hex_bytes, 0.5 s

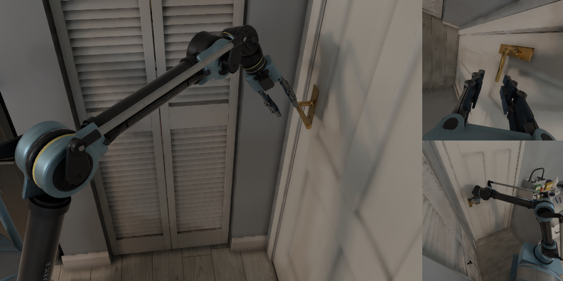R 221 700 974, 57 82 8, 81 -58 11, 45. Camera 1789, 1 66 75, 100 -1 0

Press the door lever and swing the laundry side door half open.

8168EBA6E800800800A0D
